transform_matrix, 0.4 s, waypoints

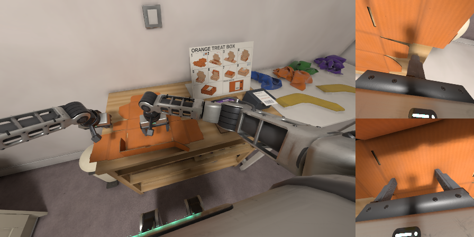R 468 -4 15, 6 0 -100, 1 100 0, 99. L 551 233 35, 43 -2 -90, 4 100 0, 0. Base. Head -15 50. Camera 113 -20 517, 62 -17 -76, -26 -97 0
right matrix: -0.998 0.011 0.064 0.468 0.010 1.000 -0.001 -0.004 -0.064 0.000 -0.998 0.015; gripper: 0.099
left matrix: -0.904 0.039 0.426 0.551 0.034 0.999 -0.021 0.233 -0.426 -0.004 -0.905 0.035; gripper: 0.000
base: 0.000 0.000 0.000
head: -0.263 0.872

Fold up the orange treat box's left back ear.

right matrix: -0.999 0.005 0.053 0.464 0.005 1.000 -0.005 -0.005 -0.053 -0.004 -0.999 0.002; gripper: 0.100
left matrix: -0.905 0.039 0.424 0.552 0.034 0.999 -0.020 0.228 -0.425 -0.004 -0.905 0.013
